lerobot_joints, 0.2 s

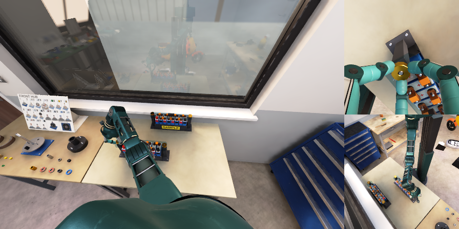R joints -68 51 53 39 -95 107, 223 549 1004, 0 0 -100, 85 -53 0, 22, tips 0 -21 150, 16 9 150, -16 9 150. Torso joints 754. Base. Head 34 46. Camera 97 46 1651, 57 39 -72, 56 -83 0
{"j1.pos": -68.4, "j2.pos": 51.5, "j3.pos": 52.9, "j4.pos": 39.4, "j5.pos": -94.7, "j6.pos": 107.0, "grip.pos": 15, "thumb_x.pos": 0.0, "thumb_y.pos": -20.8, "thumb_z.pos": 150.5, "index_x.pos": 16.3, "index_y.pos": 9.4, "index_z.pos": 149.8, "middle_x.pos": -16.0, "middle_y.pos": 9.2, "middle_z.pos": 150.2, "t1.pos": 754.4, "forward.pos": 0.0, "left.pos": 0.0, "turn_left.pos": 0.0, "pan.pos": 34.3, "tilt.pos": 45.9}

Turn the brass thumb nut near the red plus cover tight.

{"j1.pos": -68.9, "j2.pos": 49.1, "j3.pos": 58.2, "j4.pos": 37.3, "j5.pos": -91.7, "j6.pos": 115.4, "grip.pos": 5, "thumb_x.pos": 0.0, "thumb_y.pos": 1.2, "thumb_z.pos": 137.5, "index_x.pos": -8.3, "index_y.pos": -5.4, "index_z.pos": 132.9, "middle_x.pos": 9.0, "middle_y.pos": -6.8, "middle_z.pos": 131.3, "t1.pos": 754.5, "forward.pos": -0.1, "left.pos": 0.0, "turn_left.pos": 0.0, "pan.pos": 34.3, "tilt.pos": 45.9}
